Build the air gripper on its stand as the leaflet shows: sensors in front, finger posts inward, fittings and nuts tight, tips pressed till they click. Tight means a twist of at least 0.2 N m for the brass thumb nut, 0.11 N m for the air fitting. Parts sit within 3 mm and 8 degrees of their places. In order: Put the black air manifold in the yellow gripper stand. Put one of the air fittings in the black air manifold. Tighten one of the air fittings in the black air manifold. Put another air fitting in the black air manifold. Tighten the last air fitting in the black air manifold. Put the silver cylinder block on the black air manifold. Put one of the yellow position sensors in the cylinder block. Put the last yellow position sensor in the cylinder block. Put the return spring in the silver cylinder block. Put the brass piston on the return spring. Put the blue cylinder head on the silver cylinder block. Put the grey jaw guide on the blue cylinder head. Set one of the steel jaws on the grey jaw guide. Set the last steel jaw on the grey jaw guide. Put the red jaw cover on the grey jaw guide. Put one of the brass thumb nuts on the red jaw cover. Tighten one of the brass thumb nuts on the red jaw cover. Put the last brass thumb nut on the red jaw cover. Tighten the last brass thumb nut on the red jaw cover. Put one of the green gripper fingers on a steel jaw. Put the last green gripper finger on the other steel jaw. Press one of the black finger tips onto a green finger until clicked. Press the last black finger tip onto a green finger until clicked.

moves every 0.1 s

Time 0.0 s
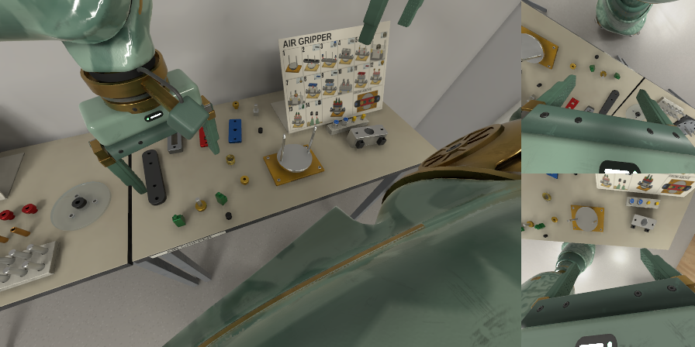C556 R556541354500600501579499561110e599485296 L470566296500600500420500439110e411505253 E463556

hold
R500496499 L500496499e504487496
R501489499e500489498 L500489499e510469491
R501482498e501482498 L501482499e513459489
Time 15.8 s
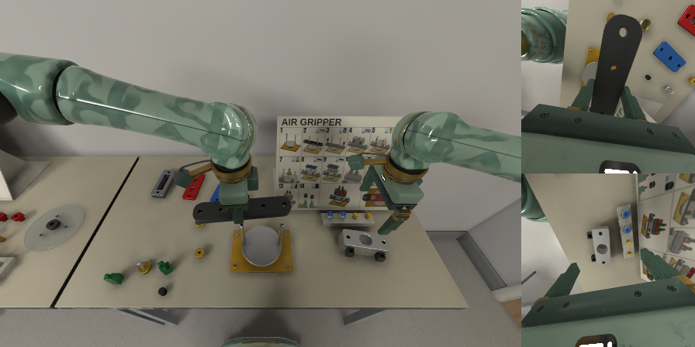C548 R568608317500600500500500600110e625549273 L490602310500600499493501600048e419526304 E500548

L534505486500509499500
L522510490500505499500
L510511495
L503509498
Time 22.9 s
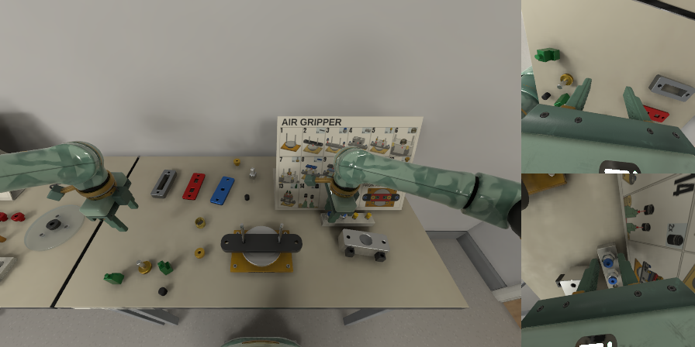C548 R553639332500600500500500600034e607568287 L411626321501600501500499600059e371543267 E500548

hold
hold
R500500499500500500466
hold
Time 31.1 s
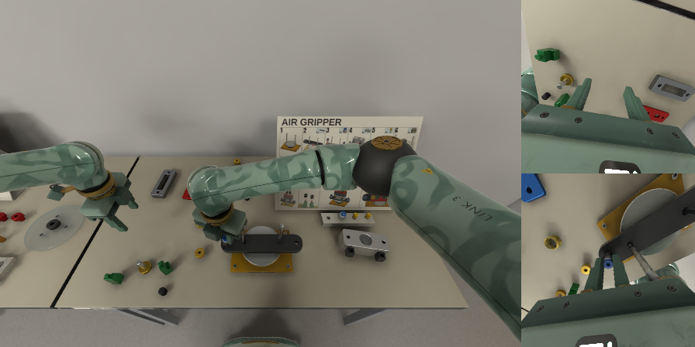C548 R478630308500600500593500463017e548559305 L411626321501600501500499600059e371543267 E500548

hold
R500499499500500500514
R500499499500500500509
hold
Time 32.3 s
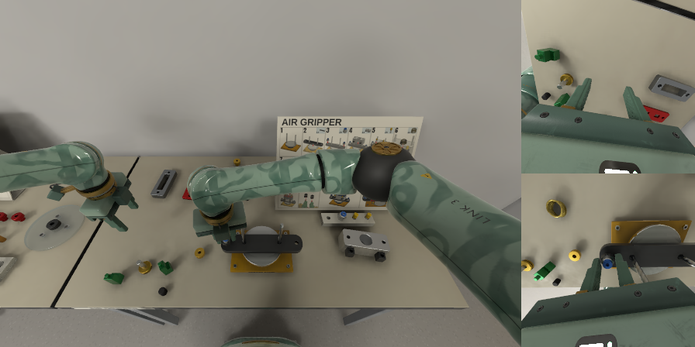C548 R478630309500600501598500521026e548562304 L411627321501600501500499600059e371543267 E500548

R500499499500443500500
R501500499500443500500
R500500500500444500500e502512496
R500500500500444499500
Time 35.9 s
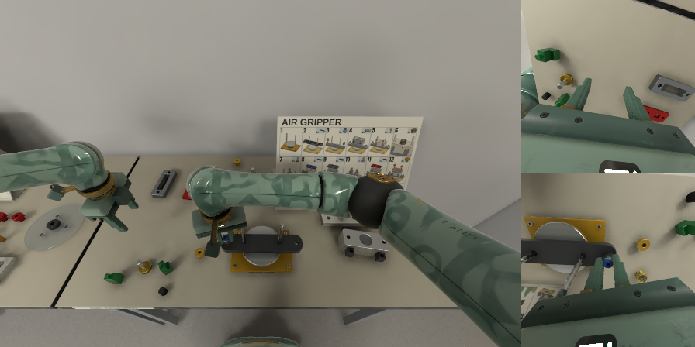C548 R478630308500600500401500484017e549574300 L411627321501600501500499600059e371543267 E500548

R501500500501556500500
R501500500500557500500
R501500500500557500500
R501500500500557500500
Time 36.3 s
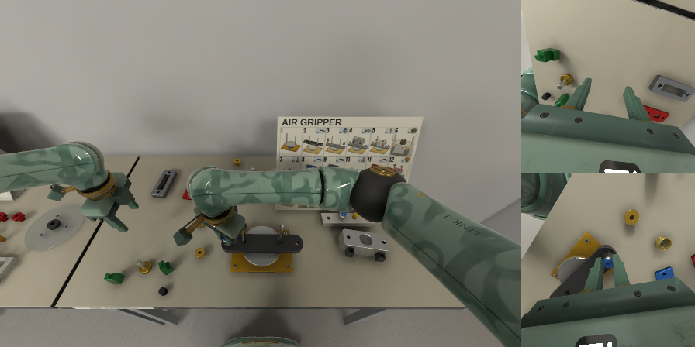C548 R478630308500600500422499562017e550571301 L411627321501600501500499600059e371543267 E500548

R501500500500557500500e500495502
R501500500500556500500
R501500500500556500500
R501500500501556500500
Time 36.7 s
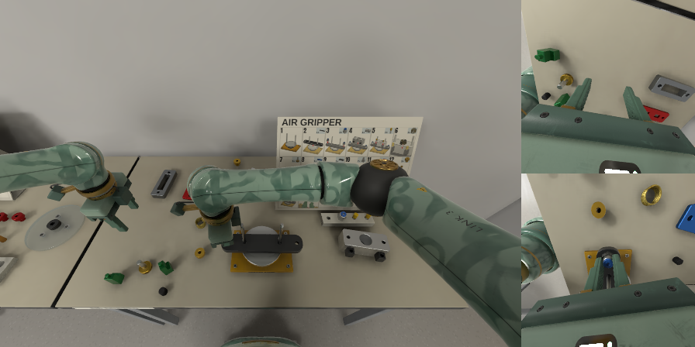C548 R478630308499600500492500600017e549569302 L411627321501600501500499600059e371543267 E500548

R501500500501557500500
R501500500500557500500
R501500499500557500500
R501499499500557500500
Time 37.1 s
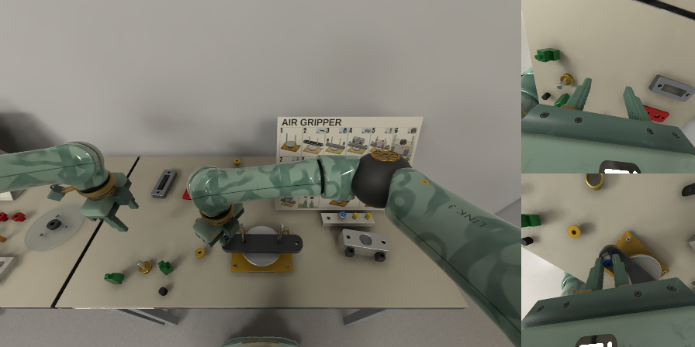C548 R478630309500600501561500579017e549565304 L411627321501600501500499600059e371543267 E500548

R501499499500557500500e499494502
R501499500501557500500
R501499500501556500500
R500499499500554500500
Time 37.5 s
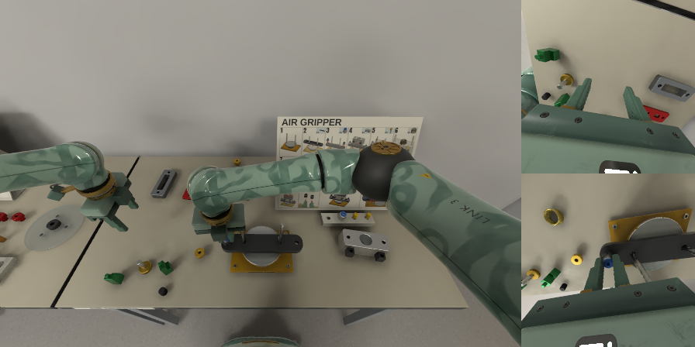C548 R478630309500600501600500499017e548561305 L411627321501600501500499600059e371543267 E500548

R500499499500542500500
R500499499500529500500
R500499499500515500500
hold
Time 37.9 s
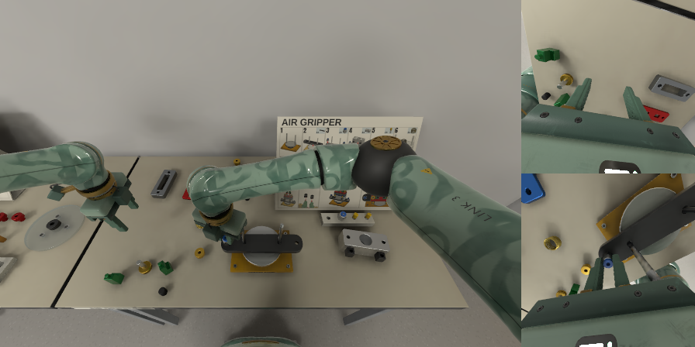C548 R478630308500600500593500463017e548559305 L411627321501600501500499600059e371543267 E500548

hold
hold
R500499500500500500514
R500499500500500500509
hold
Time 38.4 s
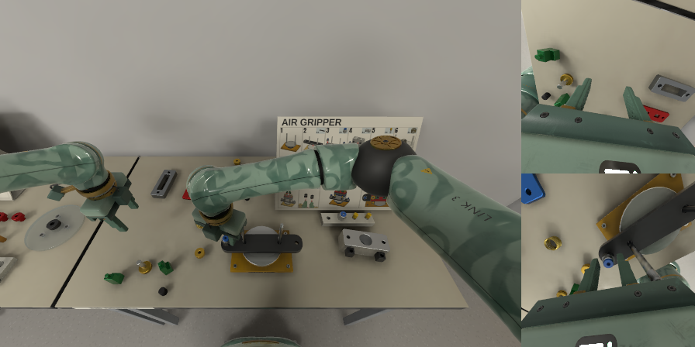C548 R478630308500600500593500463031e547559305 L411627321501600501500499600059e371543267 E500548

hold
R501500500500495500500
R501500500500486500500
R500500499500472500500
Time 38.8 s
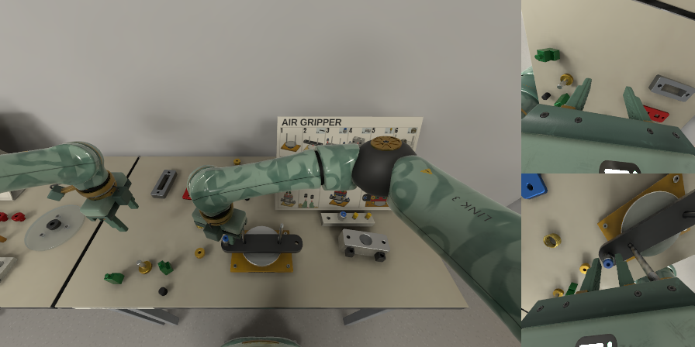C548 R478630309500600500596500471026e548559305 L411627321501600501500499600059e371543267 E500548

R500500499500457500500
R500500499500447500500
R500500499500444500500
R500499500500444499500e501511497
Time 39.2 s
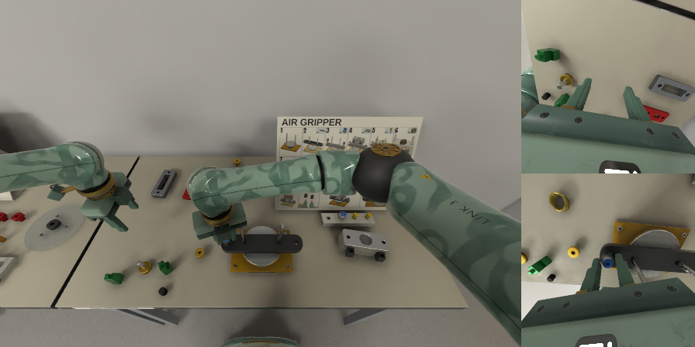C548 R478630308500600501595500531026e549562304 L411627321501600501500499600059e371543267 E500548

R500499500500444499500
R500500500500444500500
R500500499500443500500
R500500499500443500500
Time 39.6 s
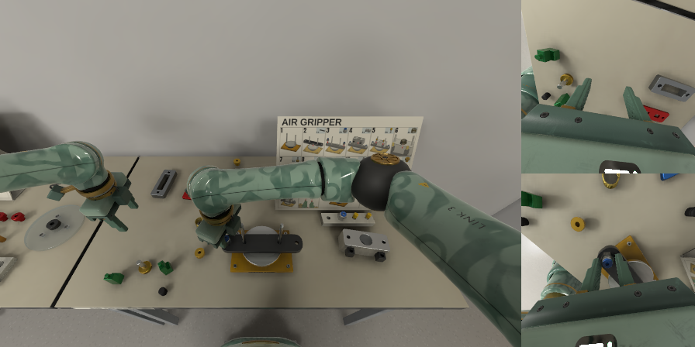C548 R478630308500600501532499595026e549566303 L411626321501600501500499600059e371543267 E500548

R501500499500443499500
R500500500500443500500
R500499500500443500500
R501500499500444500500
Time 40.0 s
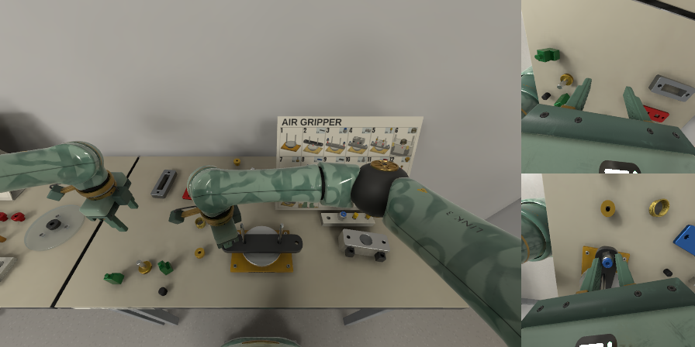C548 R478630308499600500461499592026e550569302 L411626321501600501500499600059e371543267 E500548

R501499499500443499500e500510496
R500500499500444499500
R500500499500444500500
R500500500500443500500
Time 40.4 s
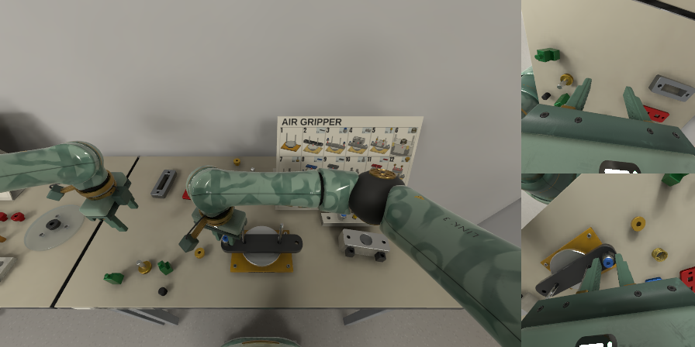C548 R478630308500600500403500523026e550573300 L411626321501600501500499600059e371543267 E500548

R500499500500444500500
R500499500500444500500
R500500499499444500500
R501500499500443500500
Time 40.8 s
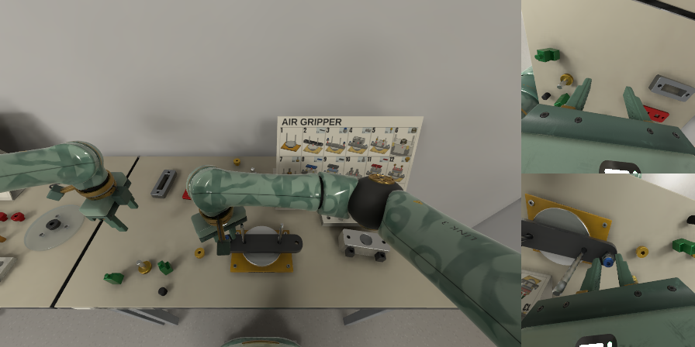C548 R478630308500600500417500444026e549575299 L411626321501600501500499600059e371542267 E500548

R500499499500444500500e499508495
R500499500500451500500
R500500500500465500500
R500500500500479500500
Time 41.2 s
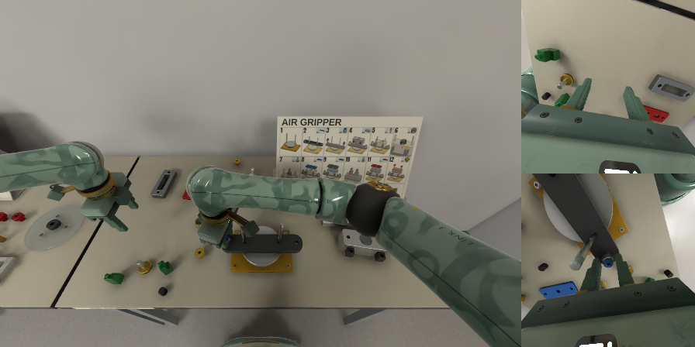C548 R478630308500600500473500404026e549578298 L411627321501600501500499600059e371543267 E500548

R500500499500491500500
hold
hold
R500499500500500500474
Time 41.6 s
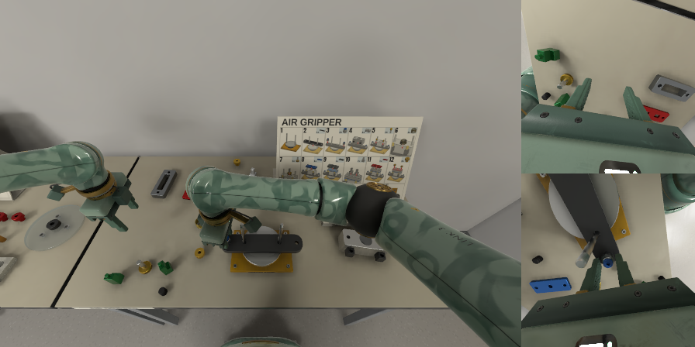C548 R478630308500600500481500402026e549578298 L411627321501600501500499600059e371543267 E500548

hold
hold
hold
R500499499500502500500
R500499499500509500500
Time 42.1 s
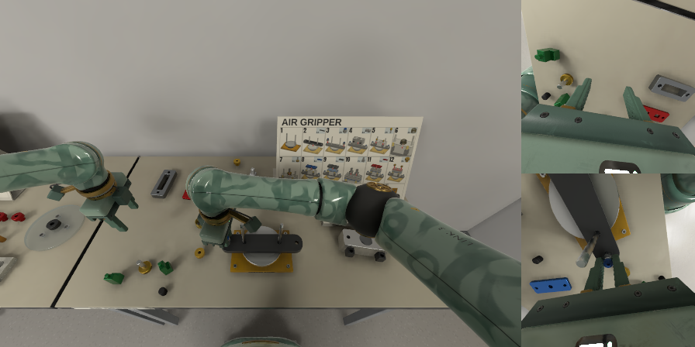C548 R478630308501600500480500402017e549578298 L411627321501600501500499600059e371543267 E500548

R500499499500520500500
R501499500500536500500
R501499500501549500500
R500499500501555500500
